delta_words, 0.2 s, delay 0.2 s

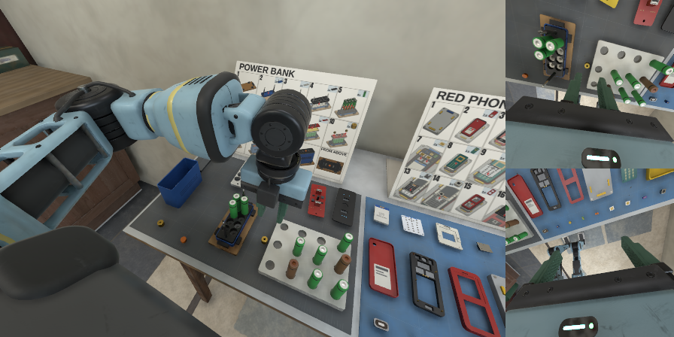R 389 235 -18, 0 100 0, 88 0 -47, 110. L 37 351 243, -1 100 0, 91 1 -41, 30. Base. Head 28 43. Camera 463, 0 68 73, 100 0 0

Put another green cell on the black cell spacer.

R right 0 L right 58 down 10 near 36 tipaway 0 B500500500
